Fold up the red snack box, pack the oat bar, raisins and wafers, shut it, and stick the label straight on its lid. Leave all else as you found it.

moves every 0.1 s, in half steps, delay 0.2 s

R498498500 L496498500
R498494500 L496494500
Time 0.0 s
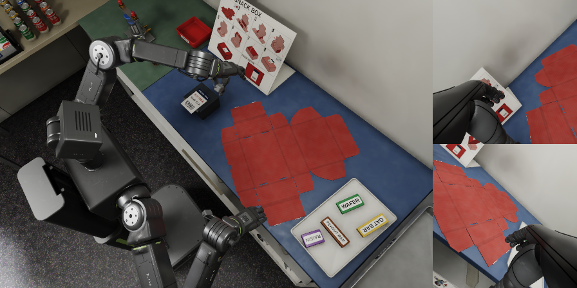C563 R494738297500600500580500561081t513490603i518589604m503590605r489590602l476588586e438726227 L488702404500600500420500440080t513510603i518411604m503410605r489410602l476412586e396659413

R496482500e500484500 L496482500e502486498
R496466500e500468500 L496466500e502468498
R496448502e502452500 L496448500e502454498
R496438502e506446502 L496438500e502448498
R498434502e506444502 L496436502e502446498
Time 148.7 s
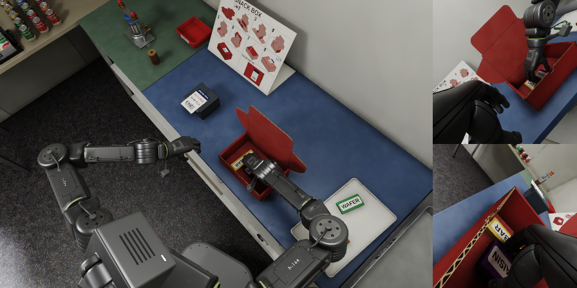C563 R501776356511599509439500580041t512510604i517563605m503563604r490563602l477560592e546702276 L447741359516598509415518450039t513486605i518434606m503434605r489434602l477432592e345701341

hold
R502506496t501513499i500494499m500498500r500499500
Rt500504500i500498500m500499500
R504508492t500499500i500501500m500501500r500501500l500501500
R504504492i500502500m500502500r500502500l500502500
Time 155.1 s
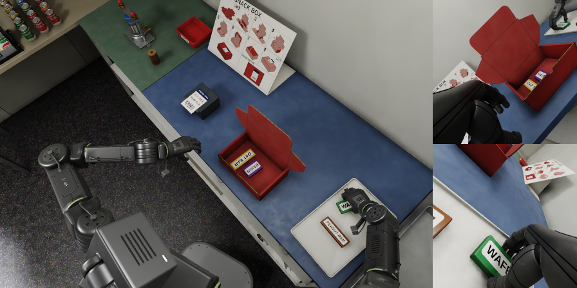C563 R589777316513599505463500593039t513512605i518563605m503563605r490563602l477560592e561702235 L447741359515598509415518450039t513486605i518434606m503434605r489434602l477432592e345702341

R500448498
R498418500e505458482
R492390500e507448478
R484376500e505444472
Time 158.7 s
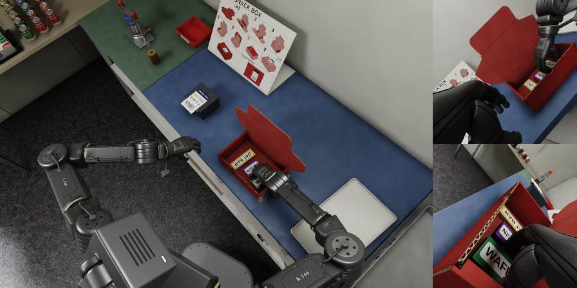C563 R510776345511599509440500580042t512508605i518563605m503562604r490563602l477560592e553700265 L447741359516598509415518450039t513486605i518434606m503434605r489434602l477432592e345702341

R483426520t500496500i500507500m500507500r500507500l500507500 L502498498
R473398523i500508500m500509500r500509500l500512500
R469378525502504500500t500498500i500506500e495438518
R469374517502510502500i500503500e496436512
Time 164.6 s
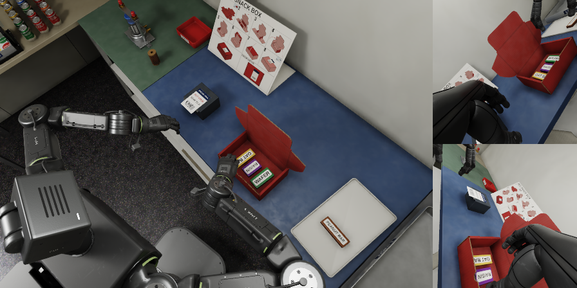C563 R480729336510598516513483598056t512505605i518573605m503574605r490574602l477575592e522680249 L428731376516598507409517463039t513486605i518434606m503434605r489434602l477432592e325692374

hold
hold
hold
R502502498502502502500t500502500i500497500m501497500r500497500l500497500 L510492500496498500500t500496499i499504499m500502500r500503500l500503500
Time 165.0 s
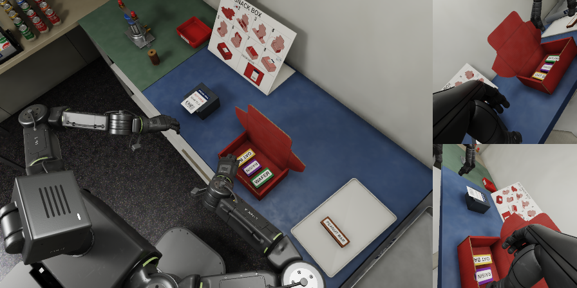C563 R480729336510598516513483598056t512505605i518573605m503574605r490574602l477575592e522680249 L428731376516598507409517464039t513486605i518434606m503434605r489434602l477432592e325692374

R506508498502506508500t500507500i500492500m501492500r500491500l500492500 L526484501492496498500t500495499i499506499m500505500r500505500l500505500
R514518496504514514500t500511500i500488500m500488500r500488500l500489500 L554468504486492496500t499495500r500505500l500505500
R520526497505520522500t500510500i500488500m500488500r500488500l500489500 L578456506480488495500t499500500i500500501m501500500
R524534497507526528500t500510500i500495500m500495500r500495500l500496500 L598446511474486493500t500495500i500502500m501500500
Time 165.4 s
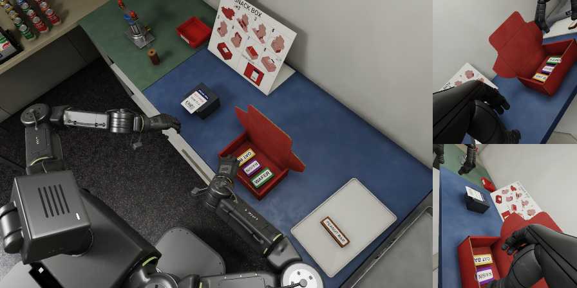C563 R481730336508598517515482597046t512509605i518568605m504568605r490568602l477569592e522680248 L430730376517599504409517462032t513483604i517439605m503438605r489438602l477436592e326693375

R528538497509528530500t500503500i500496500m500496500r500496500l500496500 L610440511470484493500t500499500i500501500m500502500
R528540497509530532500t500504500 L614434511468484491500t500495499i500503499m500502500
R528540495509530532500t500504499i500496499 L614434511468484491500t500501500i501500500
R528538495509530532500t500502500i500499500 L614434511470482491500m500501500
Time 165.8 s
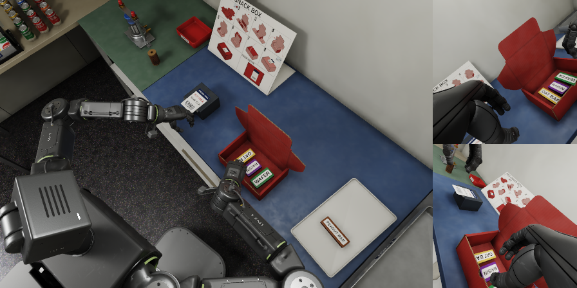C563 R484735336495598520532482593028t512519605i518559606m503559605r490559602l477561592e522685244 L447721378520598491413513452027t513480604i517440605m503439605r489440602l476438592e341695381

R528540495509530532500 L614434511470482491500i500499500
R528540495509530532500 L614434511470482491500e616480503
R528540495509530532500 L616438513470484491500e616478495
R526540497509528532500 L617446519472484491500e612472489
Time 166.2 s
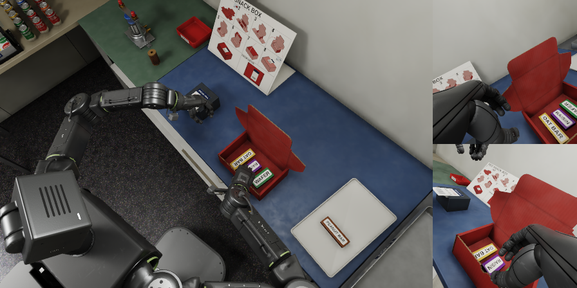C563 R489742336481594527550486585024t512521605i518557605m503558605r490558602l477560592e521690239 L466711380525594475419507442027t513480604i518440605m503440605r489440602l477438592e361695384

R526540497509528532500 L617458525478486491500e619478479
R526538497507528530500 L615474535486490494500e611476473
R524536497507528528500 L607488539
R518528497505522522500 L585500536
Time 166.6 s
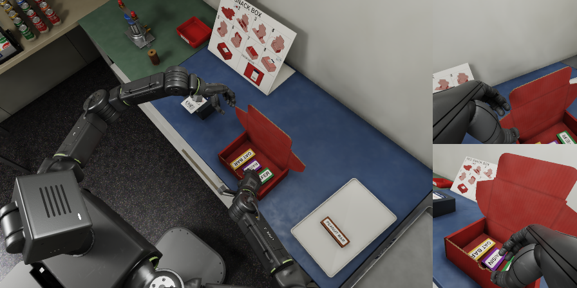C563 R493749336469588536566493575024t512521605i518557605m503558605r490558602l477560592e520694235 L486702383531588464424500435028t513481604i518440605m503440605r489440602l477438592e380691383

R510520496506516516500 L557502528
R504510498 L530502517
hold
R498500500 L500500504
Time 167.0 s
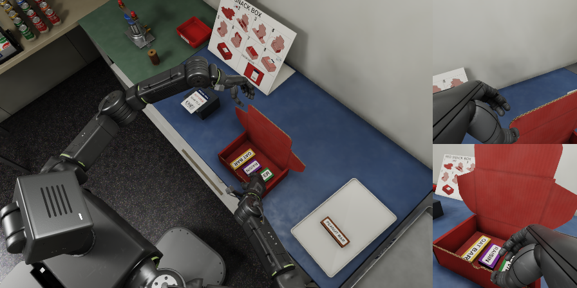C563 R496753335463582543575499567024t512521605i518557605m503558605r490558602l477560592e519697232 L500702388532587462424499435028t513481604i518440605m503440605r489440602l477438592e395687378

hold
hold
hold
hold
hold
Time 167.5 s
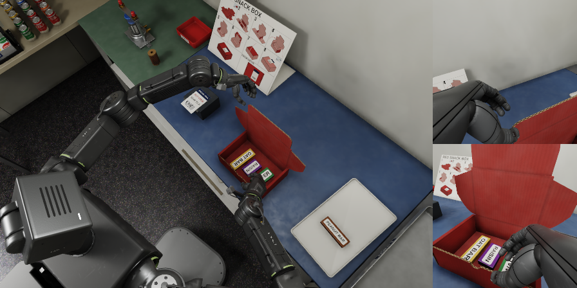C563 R496754335462582543575500566024t512521605i518557605m503558605r490558602l477560592e519698232 L501702389533587463425500434028t513481604i518440605m503440605r489440602l477438592e397687377

R496498500 L494498500
hold
R496498500
L496498500
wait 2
R496500500 L500502496
R496506502 L504512492
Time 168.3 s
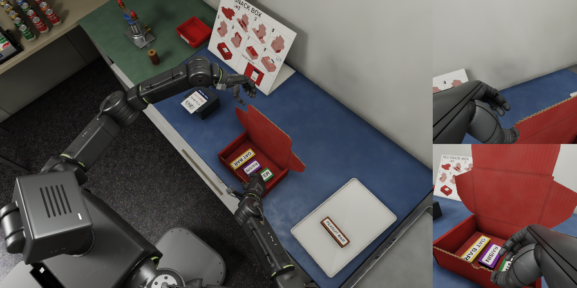C563 R496754336462582543575500566024t512521605i518557605m503558605r490558602l477560592e519698232 L501702389533587463425500434028t513481604i518440605m503440605r489440602l477438592e397687377

R494514502 L510528484
R492524504 L515544476
R490538506 L519558473
R490550508498500500500e495524524 L521564471
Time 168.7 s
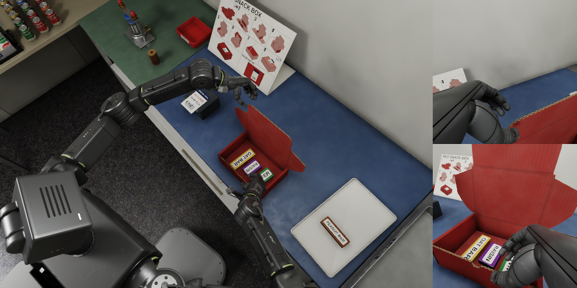C563 R496755336462582544575500566024t512521605i518557605m503558605r490558602l477560592e519698233 L502704388533587463425501434028t513481604i518440605m503440605r489440602l477438592e398688377

R490558508e495526524 L521564471
R488558508 L521560473
R490548506500500500500 L515546478
R492534504 L511532482
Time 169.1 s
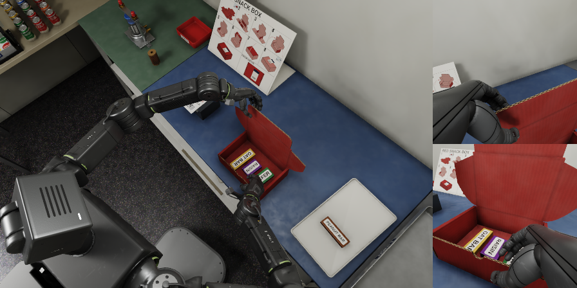C563 R495763337462582543575500566024t512521605i518557605m503558605r490558602l477560592e518702235 L506715383533587463425500434028t513481604i518440605m503440605r489440602l477438592e400693375

R496518502
R496510500
L498502498
hold
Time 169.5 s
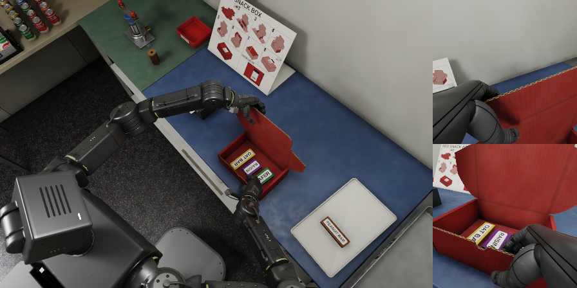C563 R494769338463582543575500566024t512521605i518557605m503558605r490558602l477560592e517706238 L508720381533587463425501434028t513481604i518440605m503440605r489440602l477438592e402696373

Rl501500500
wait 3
Rl500501499
hold
hold
Rt500506500i500494500m500495500r500495500l500495500 Lt500496500i500504500m500504500r500505500l500505500
Rl500495501
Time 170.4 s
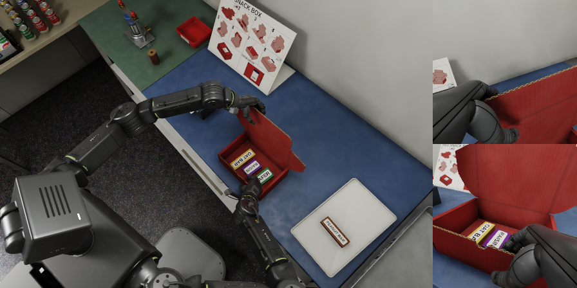C563 R494769338463583542575500566024t512521605i518557605m503558605r490558602l477560591e517706238 L508721381533587463425501434028t513481604i518440605m503440605r489440602l477438592e402696373

Rt500506500i500494500m500495500r500495500l500495501 L498500498500500498500t500496500i500504500m500505500r500505500l500505500
Rt500506500i500494500m500495500r500495500l500495500 L498500498502500496500t500497500i500504500m500505500r500505500l501505500
Rt500506500i500494500m500495500r500495500l500495500 Lt500497500i500504500m500505500r500505500l501505500
R498502498t500506500i500494500m500495500r500495500l501494500 L498498498504500496500t500497500i500504500m500505500r500505500l500505500
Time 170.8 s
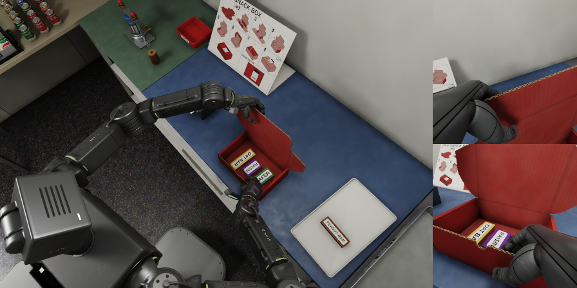C563 R494769338463583542575500566012t512527605i518551606m503552605r490552602l476555592e517706238 L508721381534587463425501434019t513476604i518444605m503445605r489445602l476443592e402697373

Rt500506500i500494500m500495500r500495500l501495500 L498498498504500496500t500497500i500504500m500505500r500505500l500505500
Rt500505499m500495500r500495500l501494500 L498498498504500496500t500496500i500504500m500505500r500505500l500505500
R498504498t500501499i500498499m500495500r500495500l500495500 L496500498504500496500t500496500i500504500m500505500r500505500l500505500
R498508498t501512496i499493497m500498499r500498499l500494500 L496500498502500496500t500496500i500504500m500505500r500505500l500505500
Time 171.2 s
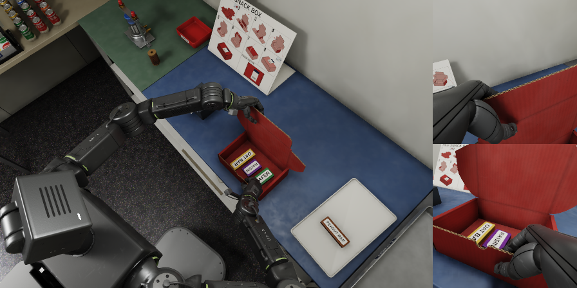C563 R494769338463583542575500566001t512533605i518545606m503546606r490546602l477548592e517706238 L508721381536587465425504434010t513473604i518449605m503452605r489452602l477450592e401697373

Rt502521491i499489495m500497497r500497499l500496500 L496498498502500496500t500496500i500504500m500504500l500504500
R498508498t503528487i498486494m500496496r501496498l501499500 L498498498t500496500i500505500
Rr501497499l502498499 Lt500501500i500505500m500500499
Rt503526488r501496498 Lt501492497i500503498m500503498r500502499l500503500
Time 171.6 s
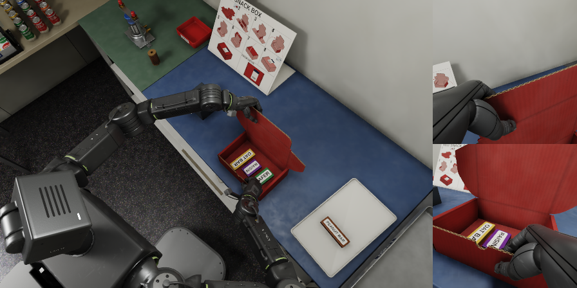C563 R494769338463583542575500566000t512533605i518544605m503545605r489544602l476543593e517706238 L508721381537586466425507434001t513469605i518454605m503456606r489457603l477456592e400698374

Lt502482493i499506496m500505497r501503499
Rl501498499 L500500500502500498500t503476489i499509495m500507497r501503498
L504500502506500492500r501503498l501502499
L508502508514500484500m501507497l502503499
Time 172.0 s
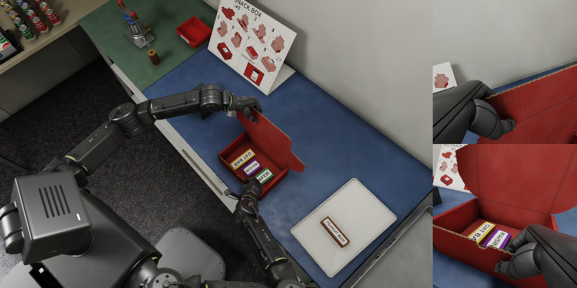C563 R494769338463583542575499566000t512534605i517544606m503545604r490544602l476544592e517706238 L508721381538586466425507434000t513468604i517457604m503457605r490457602l476458592e400698374

L514504512521500475500t502479490
L516508516527500469500i499510495r500502499
L518510517529498465500l501502499
L520512517531498465500
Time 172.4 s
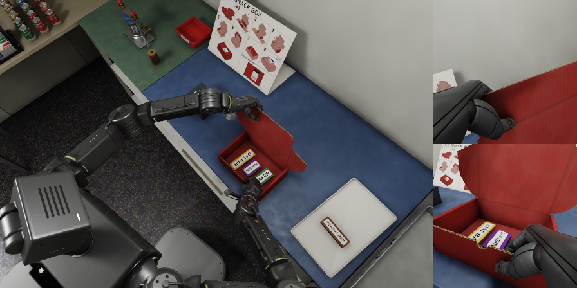C563 R494769338463583542575499566000t512534605i517544606m503545604r490544602l476544592e517706238 L510721382546585473426520436000t513467604i517456605m503458605r490458601l477459592e399700374

L518516517531498463500
L518518517531500463500
L516522516531500463500
Rm501496499r500497498 L516524516533498463500
